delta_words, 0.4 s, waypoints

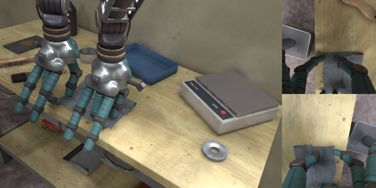R -54 575 672, 1 100 1, -50 1 -87, 32, tips 0 -32 232, 37 159 211, 0 28 235, -37 164 207. L -240 575 780, 0 100 1, 50 -1 86, 30, tips 0 30 232, 37 -164 207, 0 -28 235, -37 -164 206. Camera 604, 6 57 82, 100 -10 0

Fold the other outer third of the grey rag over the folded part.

R right 1 down 7 near 1 tipaway 0 close 5t500498500i500504496m500493500r500500500 L down 6 near 1 tipaway 0 close 6t500502500i500500500m500507500r500500500
